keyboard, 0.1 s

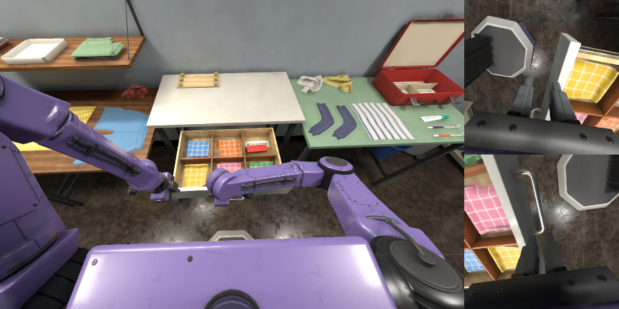R -46 622 185, -10 99 12, 3 13 -99, 15. L -229 618 188, 14 99 0, -4 0 100, 30. Base. Camera 750, 0 85 53, 100 0 0

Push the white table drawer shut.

R> d16 f4 i1 x3
